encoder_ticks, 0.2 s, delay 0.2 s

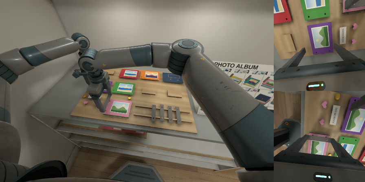R joints 95 -15 -94 86 -85 85 11, 452 239 67, 1 0 -100, 100 -1 1, 109. L joints 87 55 -85 95 89 -92 -49, 625 381 63, 0 0 -100, -100 0 0, 128. Torso joints 605. Base. Head 9 47. Camera 134 16 529, 67 10 -73, 15 -99 0
3129,1881,980,3029,1076,3020,2172,109,3043,2673,1076,3133,3056,997,1485,128,605,0,0,2048,2146,2582

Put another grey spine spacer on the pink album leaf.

3108,1879,960,3027,1056,3002,2173,100,3043,2673,1076,3133,3057,997,1485,128,605,0,0,2048,2146,2582
